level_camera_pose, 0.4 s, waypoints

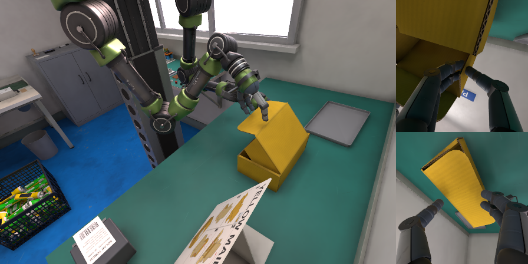R 151 377 534, 32 94 -9, -37 21 91, 70, tips 0 -44 146, 12 43 147, -12 43 146. L 266 477 624, 43 14 -89, 88 15 45, 0, tips 0 13 144, 12 -2 145, -12 -4 145. Base. Camera 602, -8 63 77, 99 12 0
R538594383532594491463521591070t500500500i500500500m500500500 L567619406543514411588515545000t500500500i500500500m500500500 B500500500

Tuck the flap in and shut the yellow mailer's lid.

R548597386501600500427501568070 L567619406542514411588515544000t500494498i500509495m500505498
